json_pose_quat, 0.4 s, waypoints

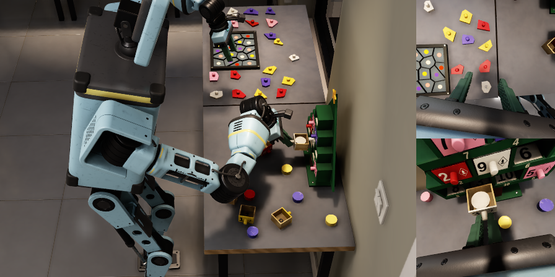R 530 31 111, 60 1 -80, 1 -100 -1, 10. L 347 398 202, 33 -9 -94, -25 -97 0, 51. Base. Camera 283 -1342 1639, -1 67 -74, 100 -1 -3
{"right": {"position": [0.530, 0.031, 0.111], "rotation": [0.003, -0.950, -0.002, -0.313], "gripper": 0.010}, "left": {"position": [0.347, 0.398, 0.202], "rotation": [0.023, 0.977, -0.126, 0.171], "gripper": 0.051}, "base": [0.000, 0.000, 0.000]}

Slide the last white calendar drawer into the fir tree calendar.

{"right": {"position": [0.529, 0.031, 0.112], "rotation": [0.007, -0.940, -0.001, -0.342], "gripper": 0.008}, "left": {"position": [0.346, 0.398, 0.202]}}
